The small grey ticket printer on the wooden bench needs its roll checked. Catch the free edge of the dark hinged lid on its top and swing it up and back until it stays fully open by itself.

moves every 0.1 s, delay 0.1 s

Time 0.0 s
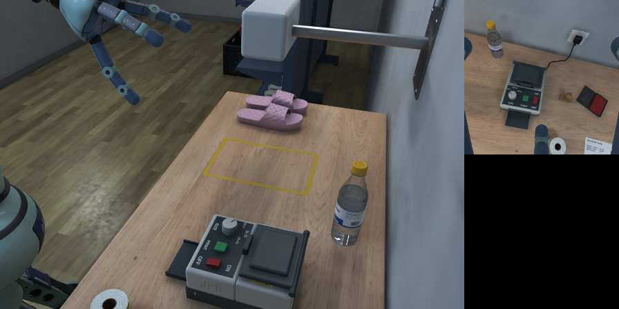C535 R472554393582553479461526412142t500418647i571541647m429541647e340514438

hold
Rt500508503i497498502m503498502
Rt500537510i482492507m517490507
Rt500569507i462482510m536479510
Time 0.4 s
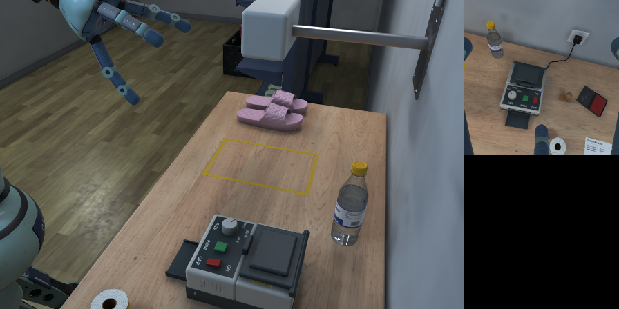C535 R472554393582553479461526412142t500419647i571541647m429541647e340514438

Rt500592489i451476507m547472507
Rt500580476i455478502m543475502
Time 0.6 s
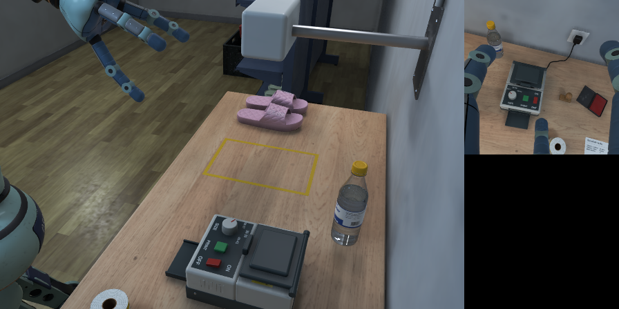C535 R472554393582553479461526412104t500452656i556534653m443533653e340514438

Rt500547478i472486499m527484499
Ri494497500m505497500
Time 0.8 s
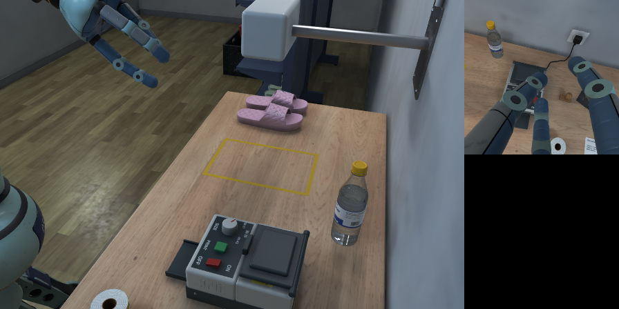C535 R472554393582553479461526412035t500511646i526519657m472516657e340514438

Rt500505496i498498499m502499499
Rt500496502i497496492m505497492
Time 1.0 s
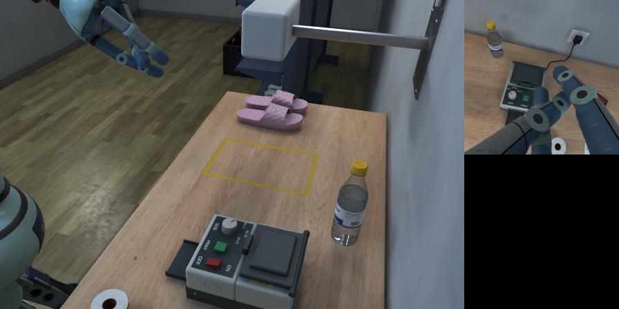C535 R472554393582553479461526412030t500528635i516514656m482510656e340514438

Rt500482511i495493474m507496473
Rt500476512i501496458m503499459
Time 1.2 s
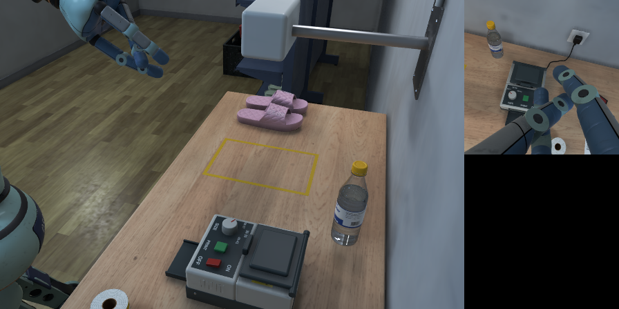C535 R472554393582553479461526412032t500530633i516514656m481510656e340514438

Rt500479509i506501462m496503464
Rm495505475
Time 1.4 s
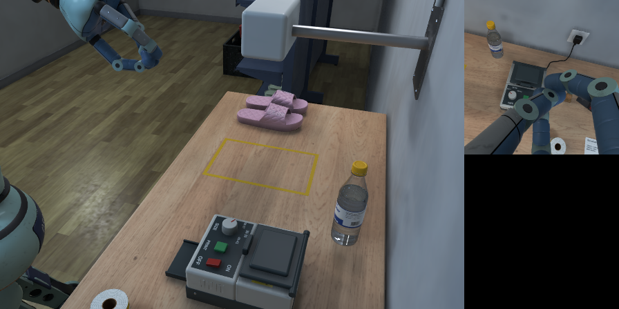C535 R472554393582553479461526412014t500520639i511506635m489504634e340514438

Rt500492503i502503491m498503490
Rt500494502i502501496m497502497
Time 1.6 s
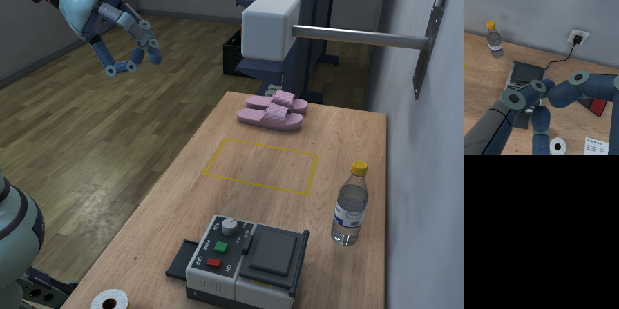C535 R472554393582553479461526412010t500506645i515508612m486508613e340514438

Rm499501498
R502506500497496502500
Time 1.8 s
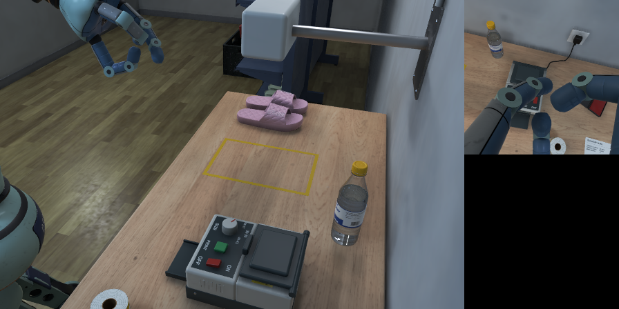C535 R472554393582553479461526412011t500504645i516509610m484509610e340514438

R505514499493491505500
R508523499490487507500
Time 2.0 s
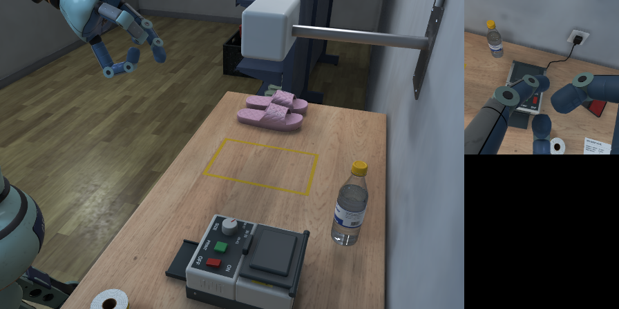C535 R472555393582554480462524410010t500501647i516509608m484509609e341514438

R510528499489486507500
R510530499489486507500
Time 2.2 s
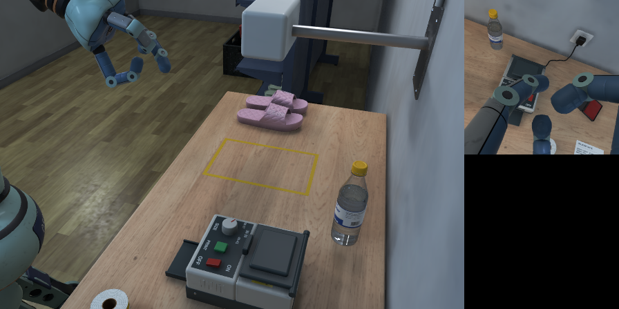C535 R474560393581557483470515406009t500500647i516509608m484509608e344513437

R510531499488485508500
R510531499488485508500
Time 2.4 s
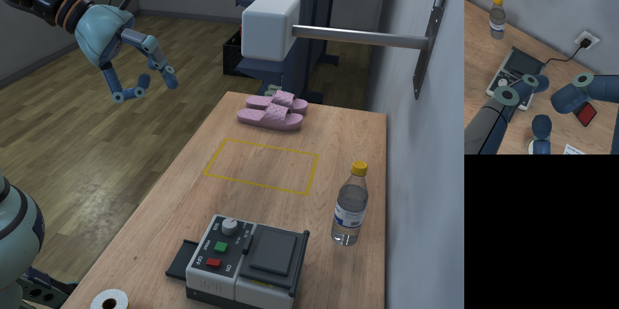C535 R476567393579560487480506402009t500500647i516509608m484509608e349513436

R510531499489486507500
R510531500489486507500
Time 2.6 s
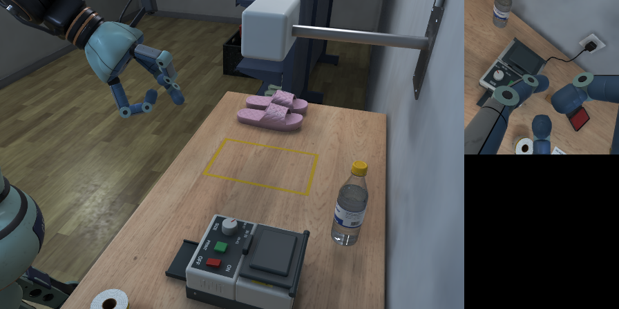C535 R478574393577563490491495401009t500500647i516509608m484509608e354512434

R510531500489486508500
R511531499489486508500
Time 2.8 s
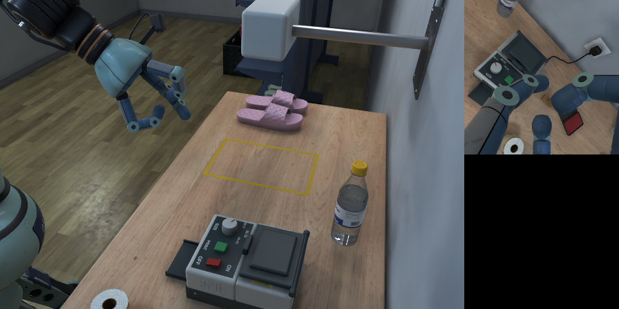C535 R480581393574566492502487401009t500500647i516509608m484509608e358512431

R511530499489486507500
R510531499489486507500
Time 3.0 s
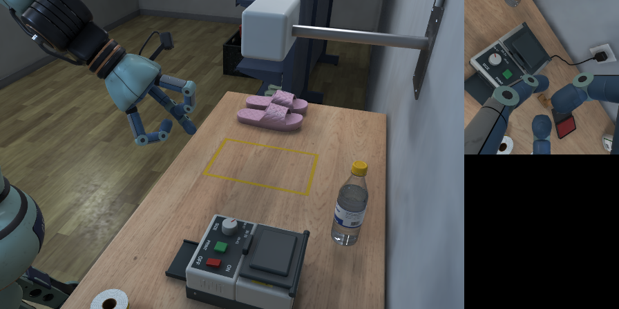C535 R482586393572569494510481402009t500500647i516509608m484509608e364512429

R510531500489486508500
R510531500489486508500
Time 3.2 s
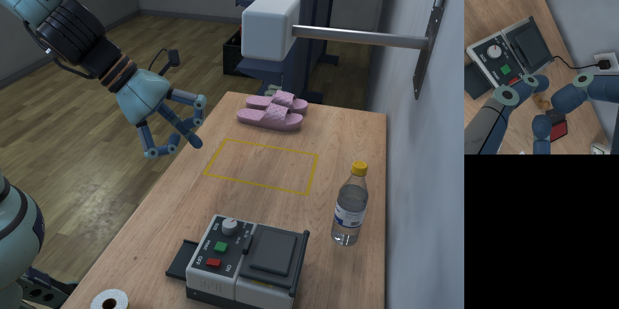C535 R485594393568573496525472407009t500500647i516509608m484509608e370513427

R511531500489486507500
R510531500489486507500
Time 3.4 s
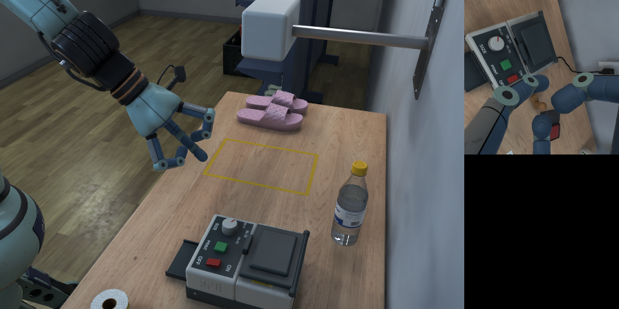C535 R487601393564577496536466413009t500500647i516509608m484509608e375514425

R510531499489486508500
R510531500489486508500
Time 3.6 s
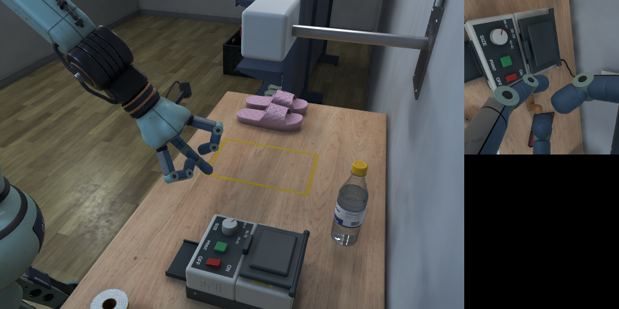C535 R489608393560580497547461421009t500500647i516509608m484509608e381515423

R510532500489486507500
R511530500489486507500
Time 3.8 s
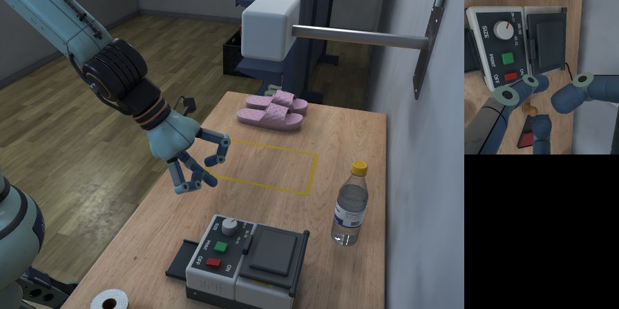C535 R491615393555583496558458430009t500500647i516509608m484509608e387517421

R510531500489486508500
R509529500489486507500
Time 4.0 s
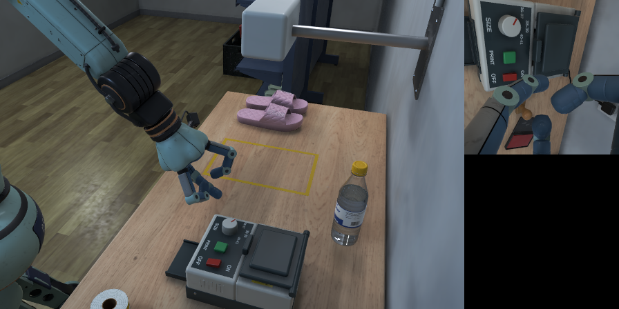C535 R493622393552585495567456440009t500500647i516509608m484509608e393520420

R509527500489486507500
R507521500489487507500
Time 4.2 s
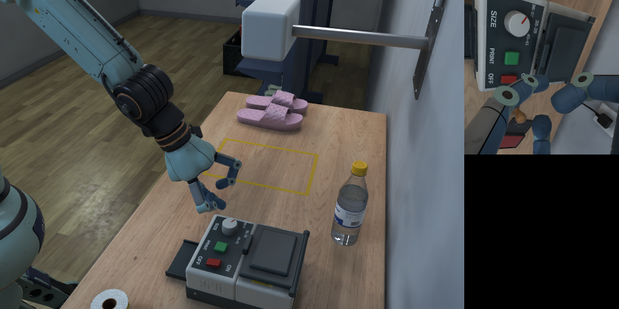C535 R495628393548588493575455452009t500500647i516509608m484509608e399522419

R505515500490488507500
R503509500493491505500
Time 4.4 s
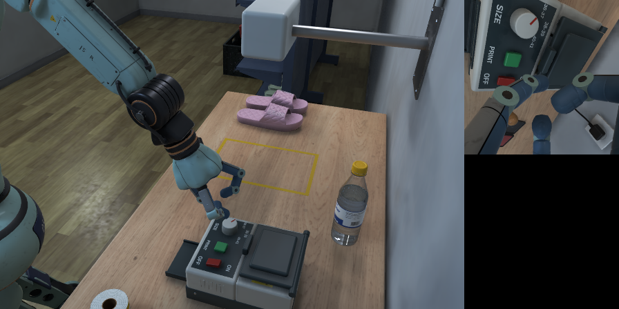C535 R497633393544589490582456463009t500500647i516509608m484509608e403525418

R501504500497496502500
hold
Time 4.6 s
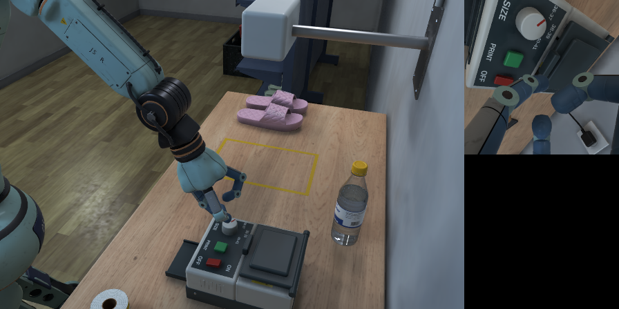C535 R498635393542590488585457471009t500500647i516509608m484509608e405526418

hold
R502503500
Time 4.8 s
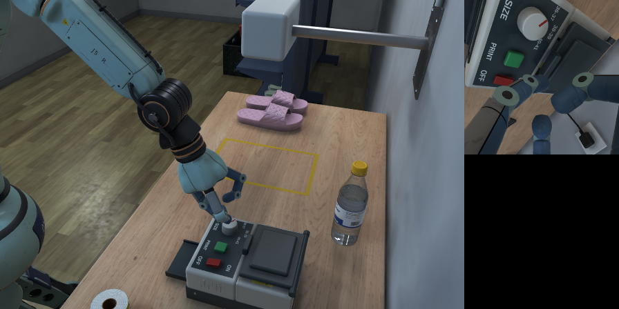C535 R498636393541590488586457473009t500500647i516509608m484509608e405526418

R511521499500499503500
R520538498501498505500
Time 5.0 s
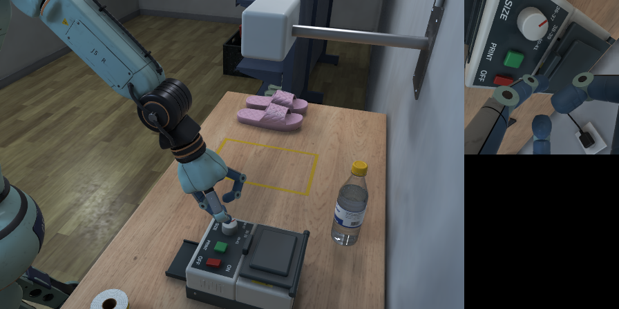C535 R498636393541590488586457473009t500500647i516509608m484509608e406526418

R518537498501498504500
R511524498
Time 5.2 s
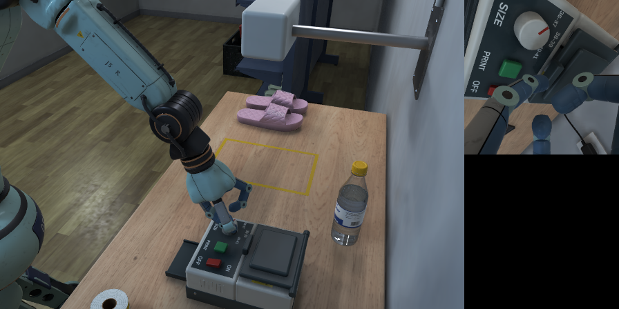C535 R502644393537592489588461474009t500500647i516509608m484509608e413532417

R507511498500500500500
R507504498
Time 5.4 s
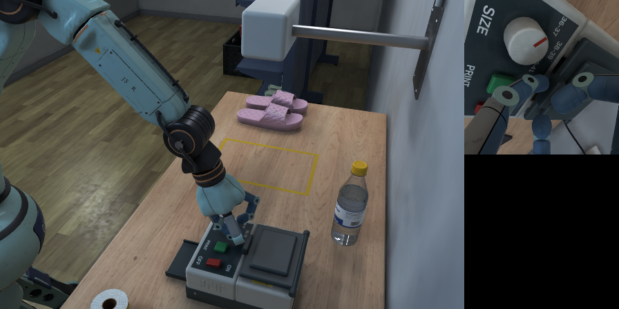C535 R505650392536593489589462475009t500500647i516509608m484509608e418536416

R507501498
R506500498
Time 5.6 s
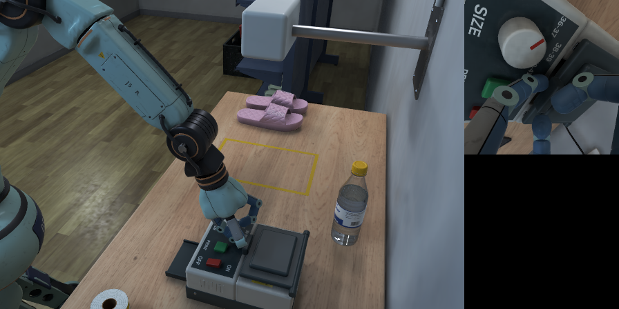C535 R506651392536593489589463475010t500499647i516509608m484509608e419537415

R506497498500500499500t500502499
R506493498500500498500t500504498
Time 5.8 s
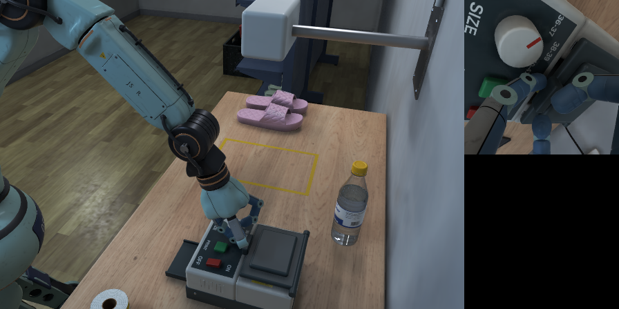C535 R506651392536593489589463475011t500497648i516509608m484509608e420537415

R504488499499500496500
R503483499498500495500
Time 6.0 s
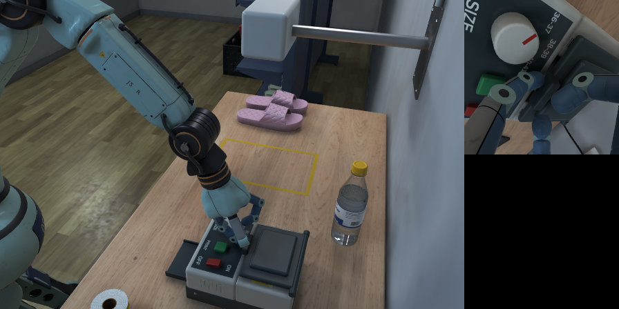C535 R507649392536592489589462475014t500493650i516509608m484509608e419537415

R505477499498500495500
R509475498498500495500t500510495
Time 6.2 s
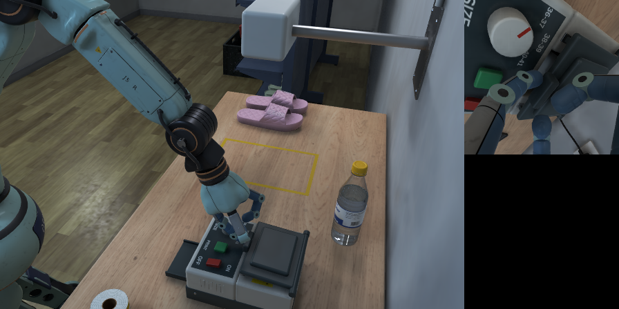C535 R507646392540591488588459475014t500493650i516509608m484509608e417535416

R514474496498500494500t500510495
R518474494498500493500t500510495
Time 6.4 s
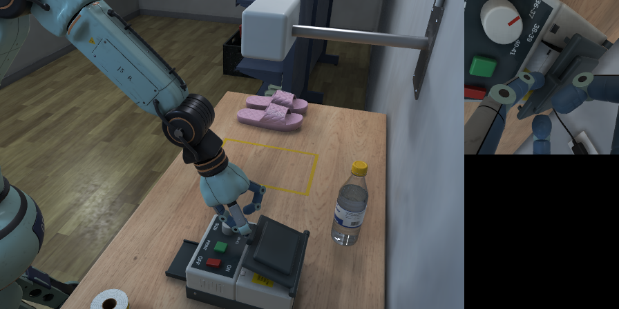C535 R508642391542590487587456476012t500495649i516509608m484509608e414533416

R521476493498500493500t500507496
R523477493498500493500t500504498
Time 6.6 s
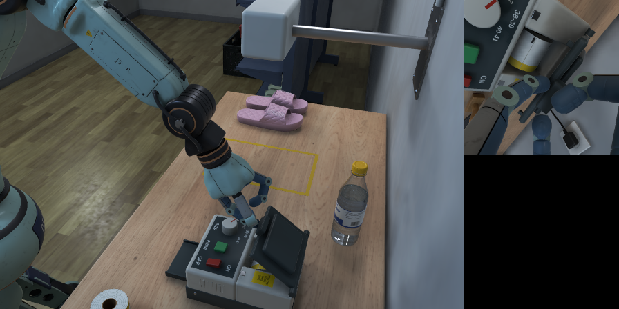C535 R512635390547587486584451476011t500503645i516509608m484509608e413532416

R526482492498500493500t500502499
R529490491498500494500t500500501
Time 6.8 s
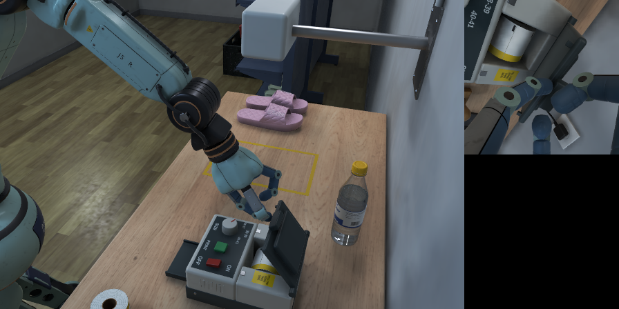C535 R518630389551585485581447477013t500505644i516509608m484509608e413532416

R529496490499500496500t500499501
R527499491
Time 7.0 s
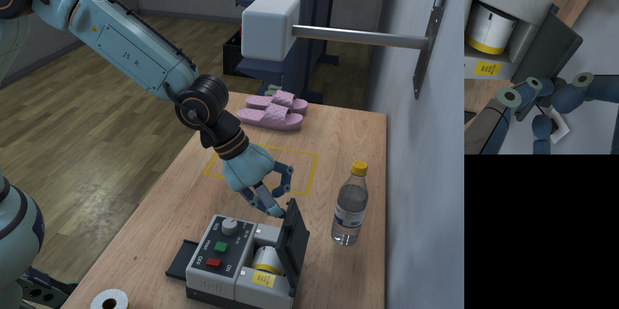C535 R524627387555582484579443478013t500506643i516509608m484509608e416534415

R522502493
R516505495t500496502
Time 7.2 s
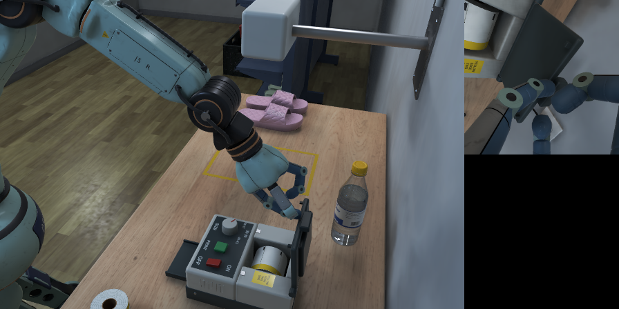C535 R530626385556581484578442478014t500508643i516509608m484509608e419537414

R510505497t500494503
Rt500493504
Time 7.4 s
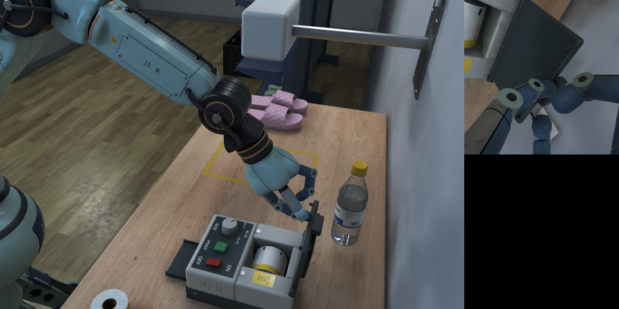C535 R534627384556581484578441478015t500509642i516509608m484509608e422540413

R494501502t500492505
R482498505t500490506
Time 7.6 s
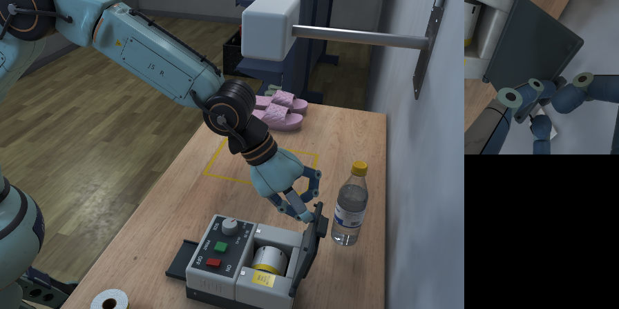C535 R535627384556581484578441478015t500508642i516509608m484509608e423541413

R470488509500500501500t500492505
R462477512500500502500t500497501
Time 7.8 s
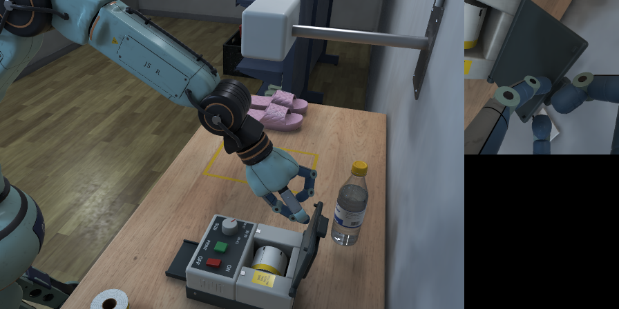C535 R532627385556581484578441478010t500502646i516509608m484509608e420538414

R460472513501500503500t500501500
R462472513502500504500t500502499
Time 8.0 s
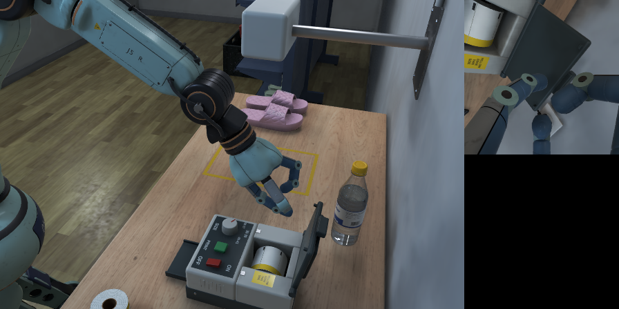C535 R524622387556581484578442478010t500498648i516509608m484509608e413532416

R471478509501500504500
R482485506501500503500
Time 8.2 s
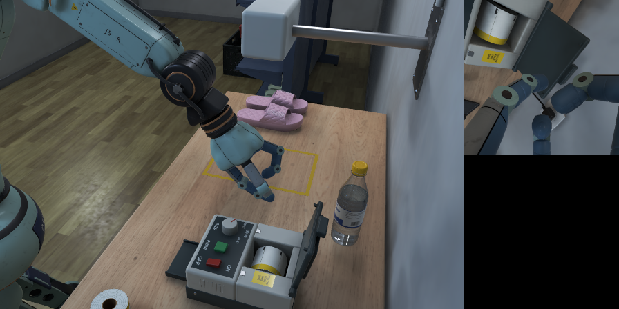C535 R515616390554583485580444477009t500500647i516509608m484509608e406526418

R492493503
hold
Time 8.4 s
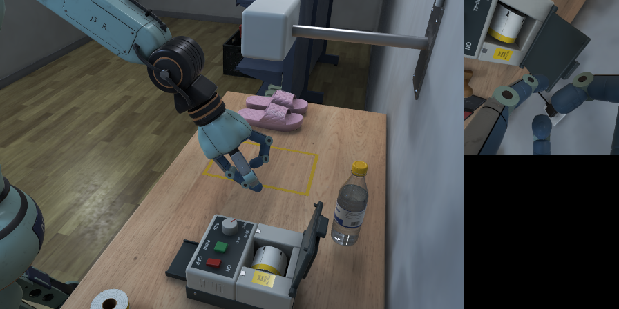C535 R511612391552584485581445477009t500500647i516509608m484509608e402524419

R500500500500500501500
R500500500
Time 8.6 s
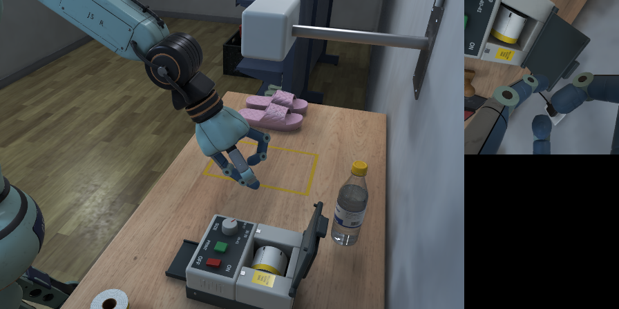C535 R510612391552584485581446477009t500500647i516509608m484509608e401523419

Rt500499500i500500501
Rt500488504i503502511m497502511
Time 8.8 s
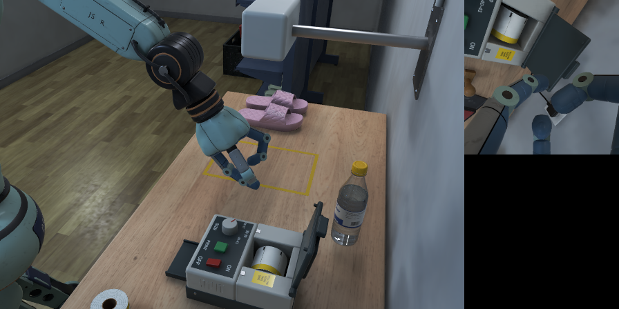C535 R510612391552584485581446477009t500500647i516509608m484509608e401524419

Rt500461508i517510531m482510531
Rt500439505i540523538m459523538
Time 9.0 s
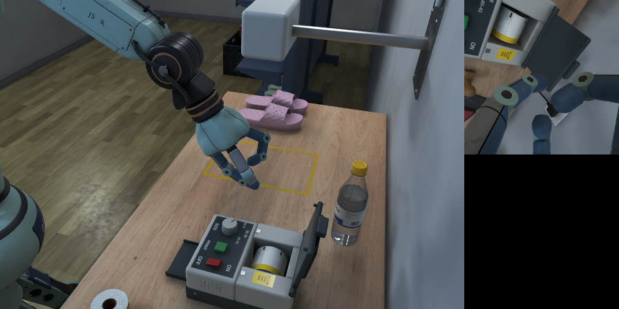C535 R510612391551584485581446477010t500500647i517509609m484510609e401524419

Rt500434497i549528527m451528527
Ri536521510m464521510
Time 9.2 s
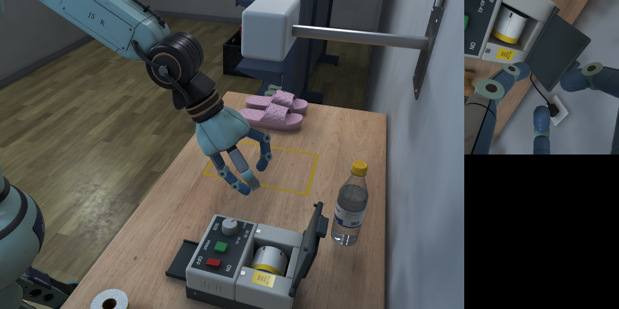C535 R510612391551584485581446477056t500465655i532518637m468518638e401524419

Rt500475493i521512499m480512499
hold
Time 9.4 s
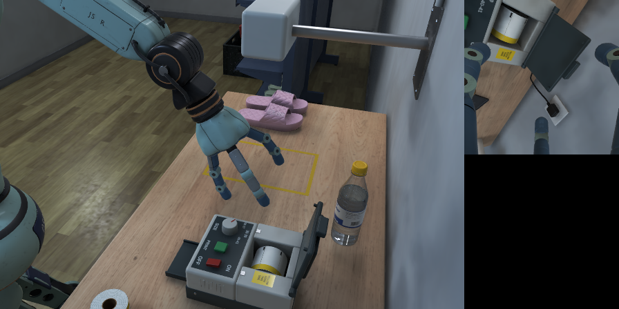C535 R510612391551584485581446477130t500427651i563536648m436537648e401524419

Rt500496498i504502499
hold
